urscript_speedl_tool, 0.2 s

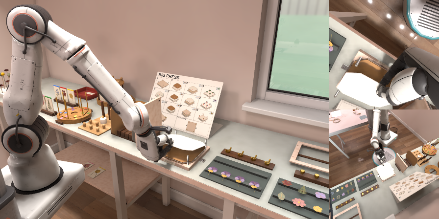R 9 577 966, 53 32 79, -26 94 -21, 0, tips 22 57 176, 23 75 179, 9 64 89, -14 61 79, -31 59 72. Base. Camera 664, -1 39 92, 100 2 0

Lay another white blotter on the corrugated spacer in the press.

speedl(in_tool([0.005, 0.064, 0.012, -0.03, -0.03, -0.05]), a=5)
rq_move(255)
set_thumb([0.000, 0.000, 0.000])
set_index([0.000, 0.000, 0.000])
set_middle([0.000, 0.000, 0.000])
set_ring([0.000, 0.000, 0.000])
set_little([0.000, 0.000, 0.000])
set_base([0.000, 0.000, 0.00])
